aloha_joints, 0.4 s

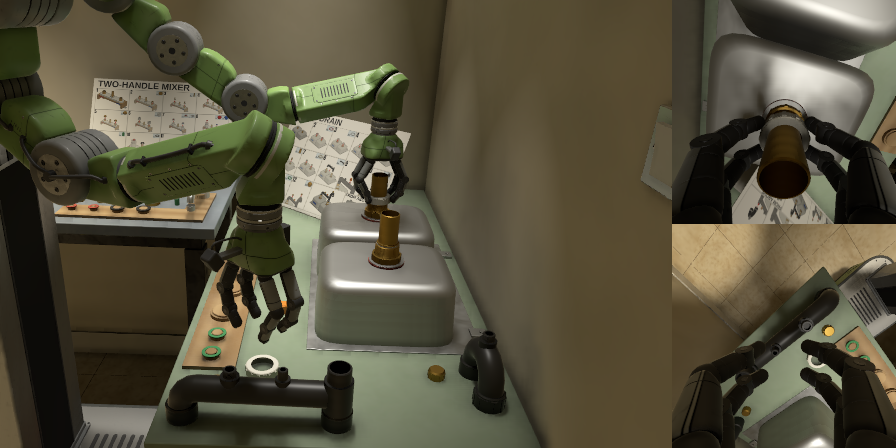R joints 22 -25 71 65 124 142 -37, 426 -340 186, 0 0 -100, -75 66 0, 38, tips 18 -27 146, 18 27 146, -18 27 147, -18 -27 146. L joints 3 45 -2 62 132 131 142, 645 230 179, 0 0 -100, -97 -23 0, 43, tips 19 30 146, 18 -29 146, -18 -29 146, -18 30 146. Torso joints 725. Base. Camera 499 -1054 637, 4 92 -38, 100 -2 5
[0.057, 0.777, -0.033, 1.075, 2.310, 2.284, 2.485, 0.34, 0.019, 0.030, 0.146, 0.018, -0.029, 0.146, -0.018, -0.029, 0.146, -0.018, 0.030, 0.146, 0.392, -0.442, 1.234, 1.132, 2.173, 2.482, -0.647, 0.30, 0.018, -0.027, 0.146, 0.018, 0.027, 0.146, -0.018, 0.027, 0.147, -0.018, -0.027, 0.146, 0.725, 0.000, 0.000, 0.000]

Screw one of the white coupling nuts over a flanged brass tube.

[0.058, 0.776, -0.032, 1.076, 2.309, 2.286, 2.483, 0.46, 0.019, 0.037, 0.146, 0.018, -0.036, 0.146, -0.018, -0.036, 0.146, -0.018, 0.037, 0.146, 0.393, -0.444, 1.235, 1.133, 2.173, 2.482, -0.647, 0.30, 0.019, -0.028, 0.146, 0.018, 0.028, 0.146, -0.018, 0.027, 0.147, -0.018, -0.028, 0.147, 0.725, 0.000, 0.000, 0.000]
